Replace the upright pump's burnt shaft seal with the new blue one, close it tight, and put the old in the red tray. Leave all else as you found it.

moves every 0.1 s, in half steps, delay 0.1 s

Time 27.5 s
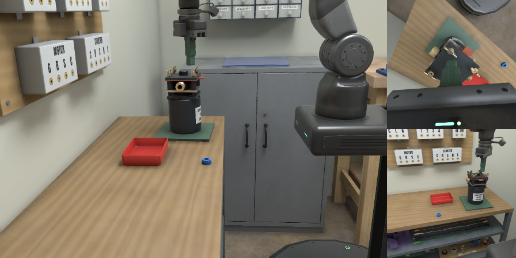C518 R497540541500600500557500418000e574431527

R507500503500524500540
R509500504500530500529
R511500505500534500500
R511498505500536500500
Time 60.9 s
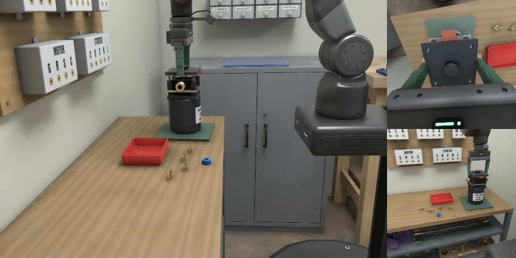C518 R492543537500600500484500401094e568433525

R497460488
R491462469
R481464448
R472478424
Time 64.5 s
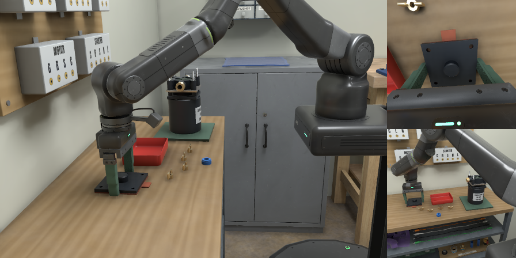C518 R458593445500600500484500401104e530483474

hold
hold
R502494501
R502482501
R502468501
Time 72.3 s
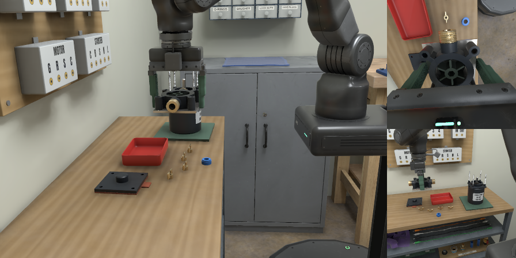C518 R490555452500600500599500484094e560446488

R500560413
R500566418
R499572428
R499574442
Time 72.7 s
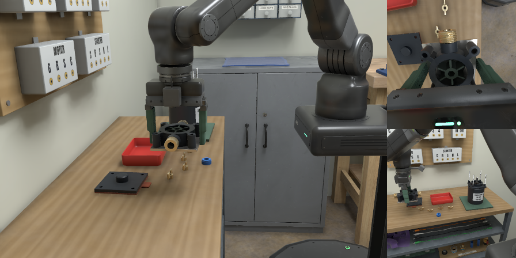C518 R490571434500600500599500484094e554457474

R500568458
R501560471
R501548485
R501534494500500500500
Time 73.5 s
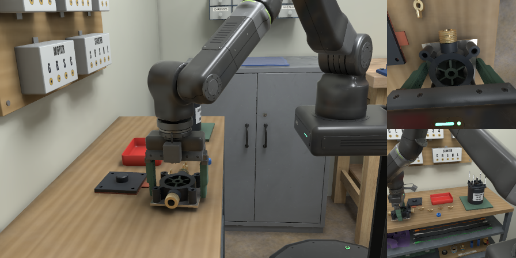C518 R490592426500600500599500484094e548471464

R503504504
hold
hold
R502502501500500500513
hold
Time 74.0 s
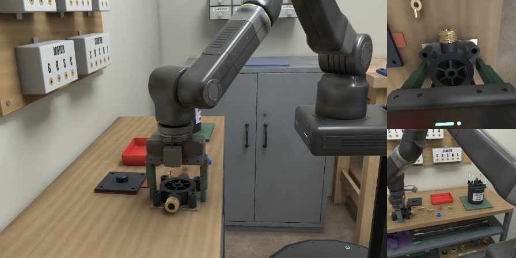C518 R490592426500600500599500484094e548472463

hold
hold
hold
hold
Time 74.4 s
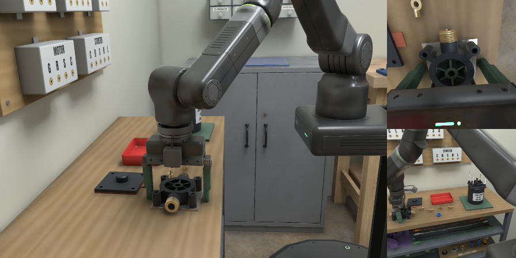C518 R490593426500600500599500484107e548472463

R504498502
R504486502
R501472503
R501458503
R501452503
R503458504500502500500
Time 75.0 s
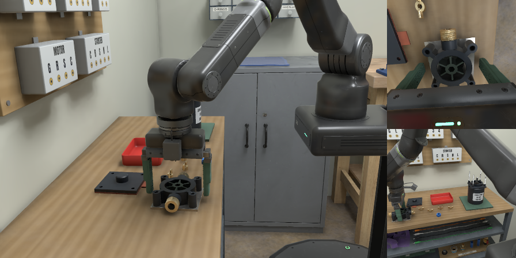C518 R490586426500600500599500484107e550468465

R502466510500504500460
R502460523500506500460
R502450541500510500460
R503440562500514500500
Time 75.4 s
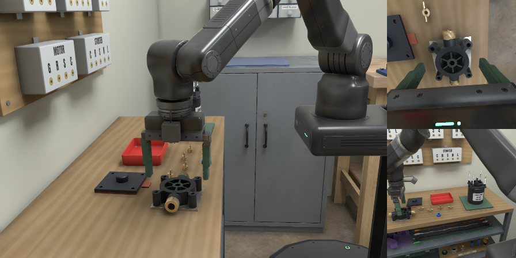C518 R490578429500600500598500481096e552461470

R504436578500518500460
R505436587500520500465
R505440591500518500500
R503446595500518500500
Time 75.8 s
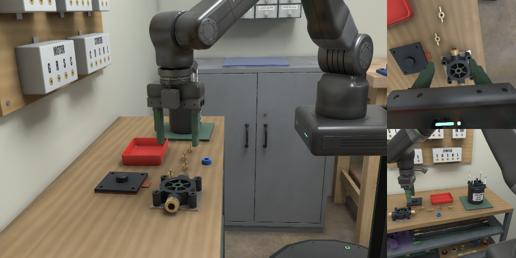C518 R490565446500600500595500468066e557450483

R504448597500520500500
R504450597501520498500
R506452598503518499500
R505454600502518501500
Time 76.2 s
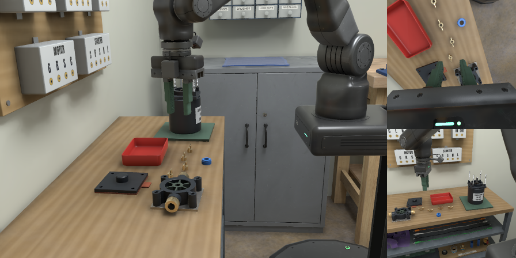C518 R491553469500600500588500453032e562441497

R504454602500518500500
R504456602500520500500
R504458602502520501500
R504460602502518501500
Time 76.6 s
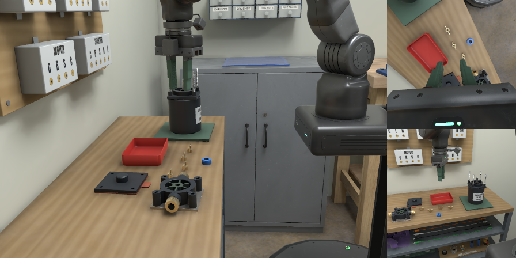C518 R491544491500600499581500441032e567435509

R504464602501518498500
R503466604501520498500
R503468604500520500500
R505472605502518501500
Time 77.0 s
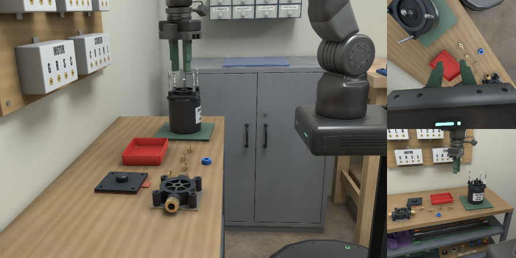C518 R491537510500600499573499431032e572432518

R505480605502518501500
R504492593502516501500
R503504577501512498500
R501514552501508498500
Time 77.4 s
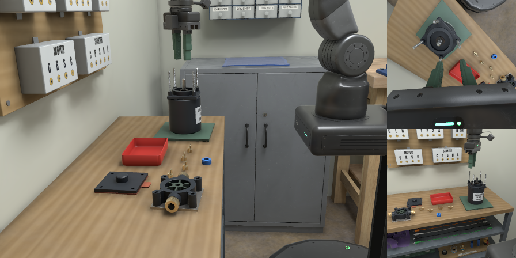C518 R492534531500600499563500423032e572431524

R501518530
R503512512
hold
hold
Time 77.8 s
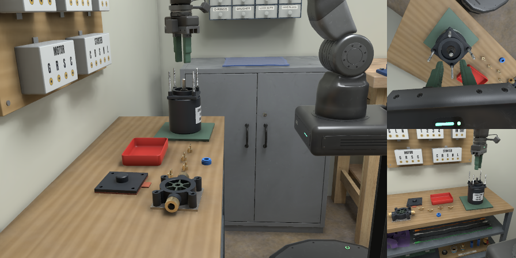C518 R492537537501600500562499421032e571432526

hold
R503512499
R503526499
R502538501
R502544501
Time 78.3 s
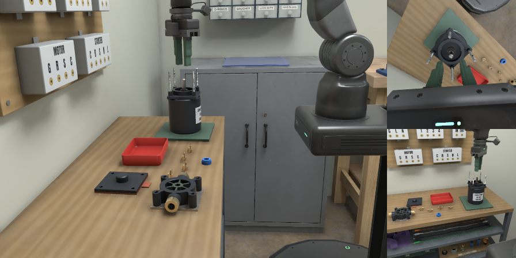C518 R492541537501600500562499421032e568433525

R502548501
R503548499
R503548499
R503546499
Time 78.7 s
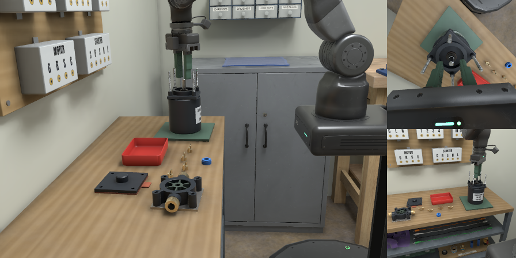C518 R492552537501600500562499421032e562436525

R500538500
R502530501
R503516499
R503504499
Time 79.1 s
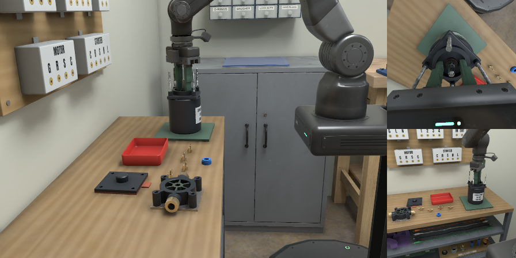C518 R492560537501600500562499421032e558438525

hold
R502498501500500500468
hold
hold
hold
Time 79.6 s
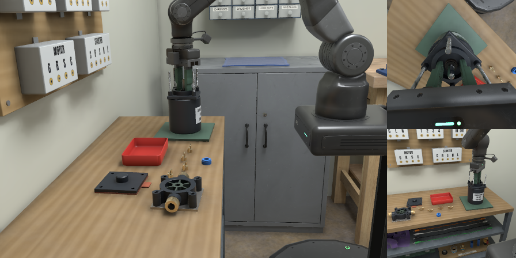C518 R492560537501600500562499421032e558438525

hold
hold
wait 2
R503486499
R503472499
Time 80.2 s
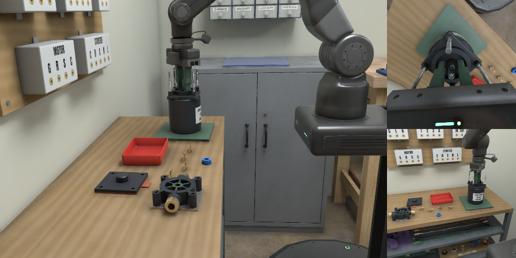C518 R492559537501600500562499421024e559438525

R503460499
R503454499
R502450501
R500450500
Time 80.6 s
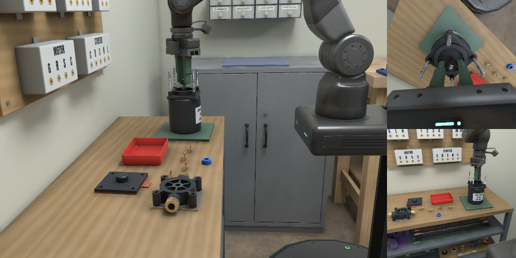C518 R492550537500600500562500421024e564435525

R502452501
R503456499
R502464496500502500500
R498474490500504500500
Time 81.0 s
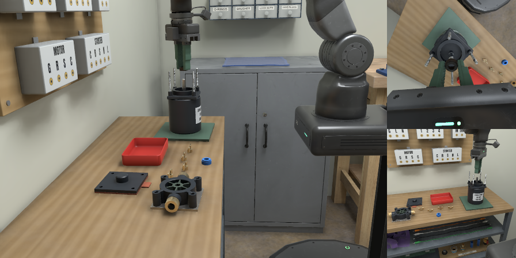C518 R492541537501600500561499421024e569433525

R490478475500506500500
R482480455500510500500
R474488434500516500500
R467496417499520502500
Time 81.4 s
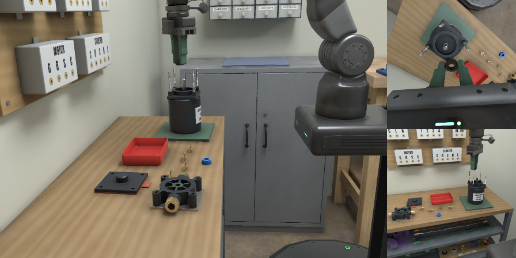C518 R488537528501600500555500416024e568433522

R462510408499520502500
R461522407500520500500
R462534408500522500500
R464542414499522502500
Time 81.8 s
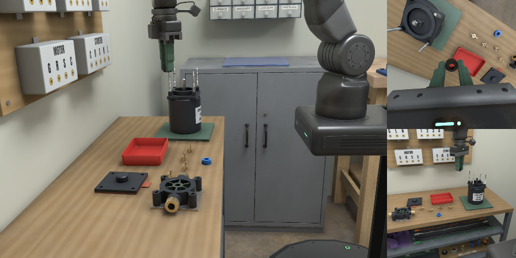C518 R479541508501600501541500409024e560438514

R470556421499522502500
R473568431497522501500
R477580442497522501500
R482584455499520502500
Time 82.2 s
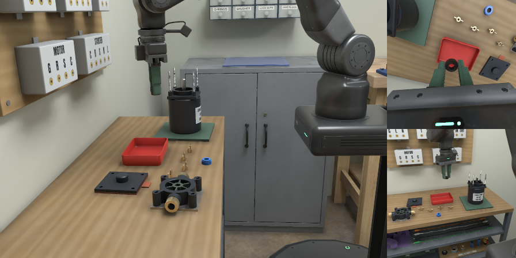C518 R472558491501600500523500403024e549446505

R489580472499518502500
R496570485500514500500
R501552494500508500500
R501534498499504502500
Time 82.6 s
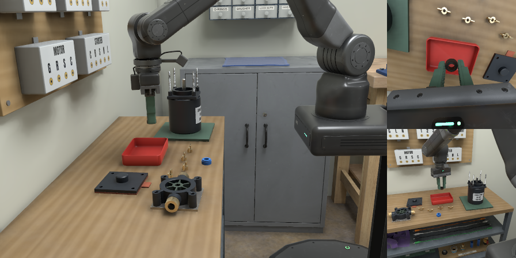C518 R471571488501600500515500401024e542454499

R502516501
hold
hold
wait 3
R500496504
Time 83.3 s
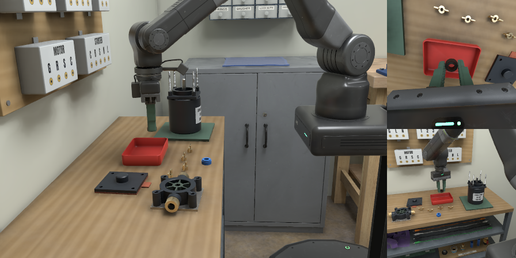C518 R471574488500600500514500401024e541454499

hold
hold
hold
R496508500
R488520501
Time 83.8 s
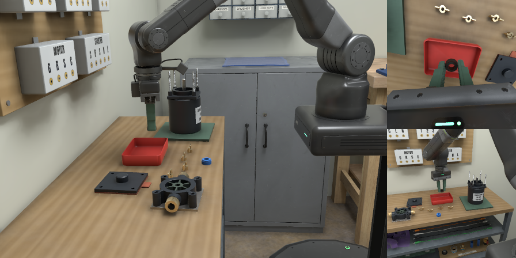C518 R470574488500600500514500401024e540455499

R479534501
R477546502
R484550501
R496548500
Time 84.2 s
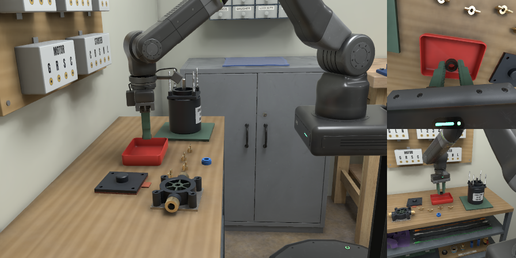C518 R466583488500600500514500401024e534462498

R502536501
R504524502
R502518501
R502514501
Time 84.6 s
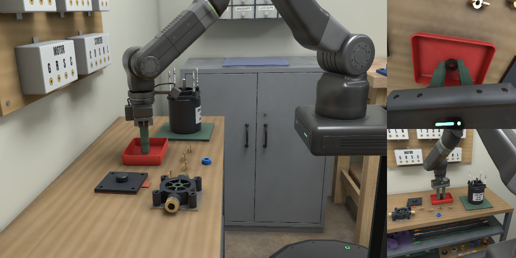C518 R466590488500600500514500401024e531465496

hold
hold
R502500501500502500512
hold
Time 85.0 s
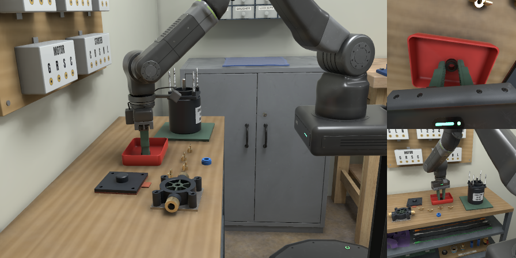C518 R466591488500600500513500401024e531466496

hold
hold
hold
hold
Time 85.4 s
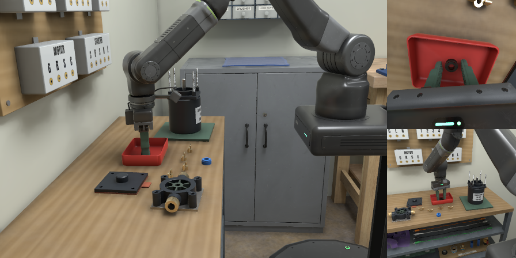C518 R466591488500600500513500401036e530466496

R502496501
R501484503
R501472503
R502466501
R504464500500500500506
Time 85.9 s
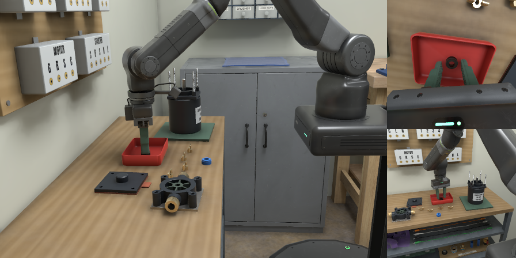C518 R466587488500600500513500401036e532464497

R510466498500502500500
R523468493500504500500
R545470484500508500500
R567472477500510500500
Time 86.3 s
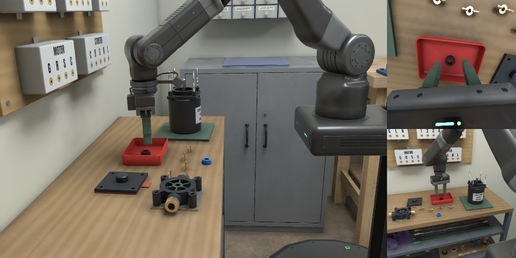C518 R471580486500600500510500400042e538458497

R583478471500512500500
R594486466500514500500
R600494464498516499500
R597500465498516499500
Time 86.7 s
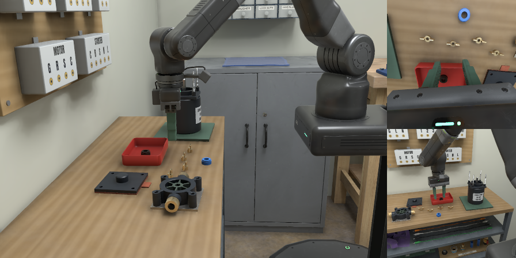C518 R490577479499600500500500400042e550449494

R586510470501512498500
R570518476501510498500
R547522485
R527520491498504499500
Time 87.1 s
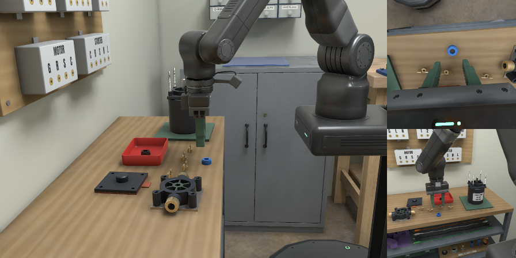C518 R505580473500600500492500400042e556447490

R512514497
hold
hold
hold
R501508503
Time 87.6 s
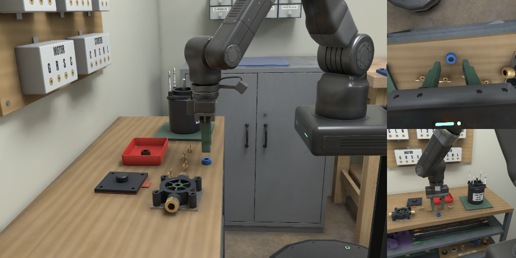C518 R506582473500600500491500400042e556447489

R501518503
R501530503
R501534503
R501532503
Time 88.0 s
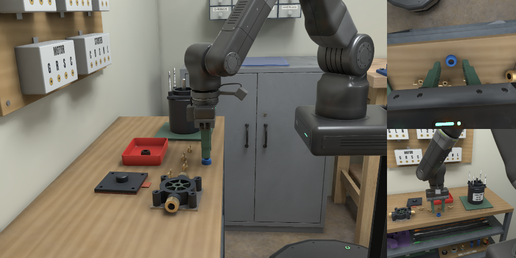C518 R506588473501600500491500400042e552451487

R501522503
R501512503
hold
hold
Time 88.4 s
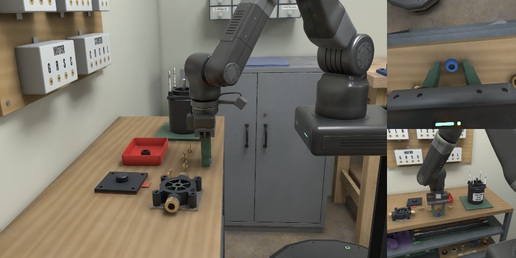C518 R506592473501600500491500400042e550453485

R502498501499500502460
R502498501500500500460
R502498501500500500460
hold
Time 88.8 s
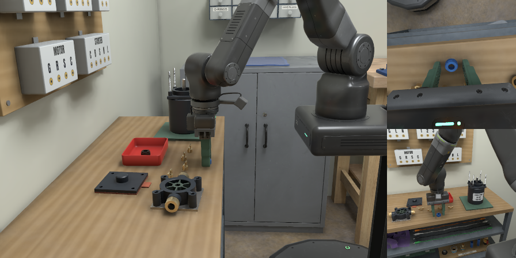C518 R506592473500600500491500400040e550453485

R502498501500500500460
hold
hold
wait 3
R503486504
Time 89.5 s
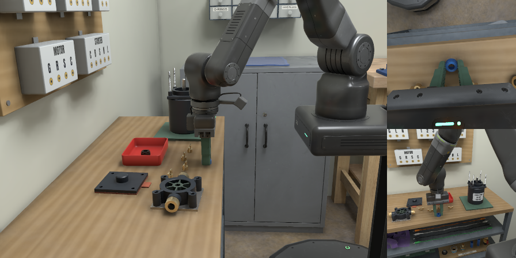C518 R506592473500600500491500400022e551453485

R503468504
R501446507
R498428513
R497410521
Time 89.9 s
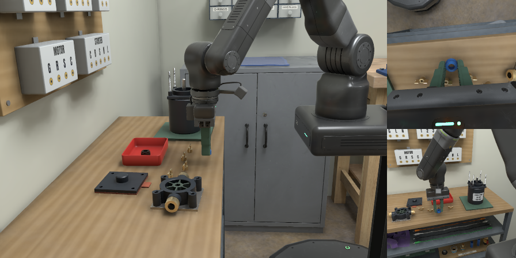C518 R506581474500600500491500400022e556447490

R496400531
R492400543
R490404553
R488412565
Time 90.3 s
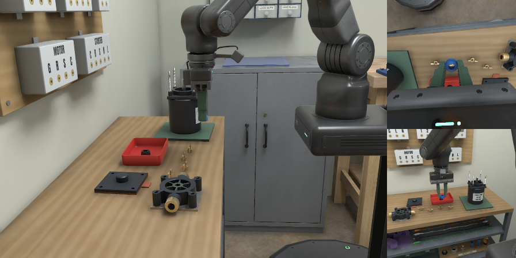C518 R504560482500600499491499400022e567437502

R486420575
R482428582
R481436589
R481444593
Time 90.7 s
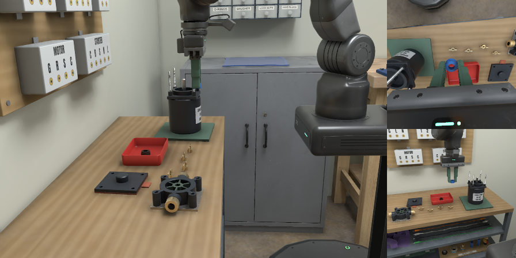C518 R500544500500600499491499400022e574432513

R481452598
R480460601
R479470603
R480484601502500501500
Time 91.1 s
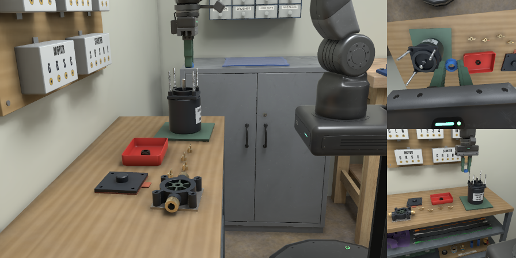C518 R495536521501600499491499400022e575431521

R480498592
R486514569
R492524545
R497530521
